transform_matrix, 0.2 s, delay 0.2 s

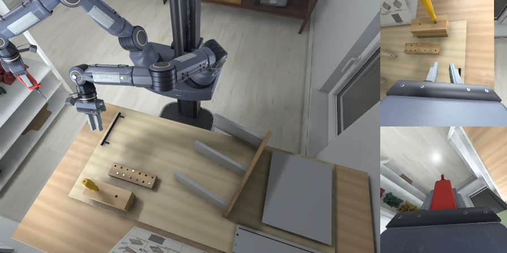R 438 -548 251, 9 -8 -99, 61 79 -1, 42. L 536 -167 191, 52 23 -82, 1 -96 -27, 28. Base. Camera 854 363 988, -48 -17 -86, -31 95 -2
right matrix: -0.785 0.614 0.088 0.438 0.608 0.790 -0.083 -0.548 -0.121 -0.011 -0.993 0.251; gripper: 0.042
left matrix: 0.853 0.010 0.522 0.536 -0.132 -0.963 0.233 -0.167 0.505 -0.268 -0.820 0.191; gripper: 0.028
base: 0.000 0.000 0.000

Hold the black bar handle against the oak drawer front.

right matrix: -0.785 0.614 0.089 0.438 0.608 0.790 -0.084 -0.548 -0.121 -0.012 -0.993 0.252; gripper: 0.032
left matrix: 0.809 -0.276 0.519 0.537 -0.410 -0.898 0.161 -0.182 0.422 -0.343 -0.840 0.188
